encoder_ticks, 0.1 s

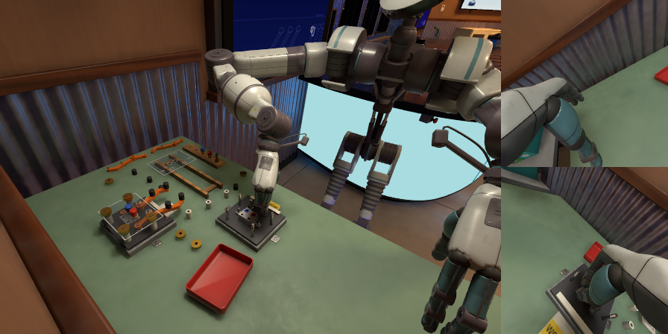R joints 103 60 -94 123 46 -60 60, 657 -177 73, 1 0 -100, 97 26 1, 0, tips 22 44 154, 24 74 155, 9 55 79. L joints 84 40 -42 102 46 -93 39, 811 219 241, 0 -1 -100, -100 0 0, 119, tips 21 14 152, 30 -130 154, 6 -130 154. Torso joints 481. Base. Camera 1167 80 600, -70 -43 -56, -55 84 4
3221,2727,981,3451,2577,1361,2733,0,22,44,154,24,74,155,9,55,79,3006,2505,1568,3204,2567,994,2496,119,21,14,152,30,-130,154,6,-130,154,481,0,0,2048

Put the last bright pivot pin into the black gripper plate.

3254,2734,981,3457,2615,1350,2719,8,22,37,154,23,80,155,9,55,80,3005,2506,1568,3205,2567,994,2496,119,21,14,152,30,-130,154,6,-130,154,482,0,0,2048
